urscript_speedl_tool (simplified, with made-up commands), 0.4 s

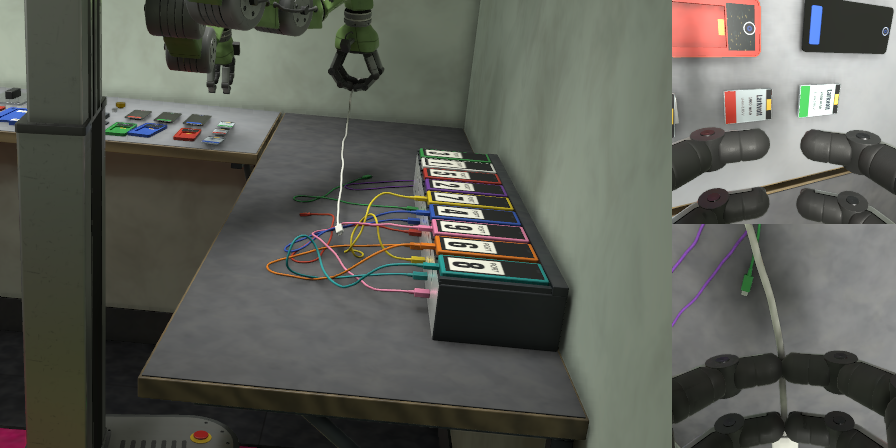R 70 323 1957, 6 98 19, -95 0 31, 0, tips 18 -8 131, 18 6 131, -18 8 130, -18 -8 131. L -262 395 2243, 2 91 41, 3 -41 91, 15, tips 19 16 130, 18 -16 130, -18 -16 130, -18 15 130. Base. Camera 523, 3 31 95, 100 -8 0

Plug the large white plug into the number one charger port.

right: speedl(in_tool([0.000, 0.000, 0.000, 0.00, 0.00, 0.00]), a=5)
right: rq_move(255)
right: set_thumb([0.000, 0.000, 0.000])
right: set_index([0.000, 0.000, 0.000])
right: set_middle([0.000, 0.000, 0.000])
right: set_ring([0.000, 0.000, 0.000])
left: speedl(in_tool([0.000, 0.000, -0.001, 0.00, 0.00, 0.00]), a=5)
left: rq_move(224)
left: set_thumb([0.000, 0.000, 0.000])
left: set_index([0.000, 0.000, 0.000])
left: set_middle([0.000, 0.000, 0.000])
left: set_ring([0.000, 0.000, 0.000])
set_base([0.006, 0.033, 0.000])
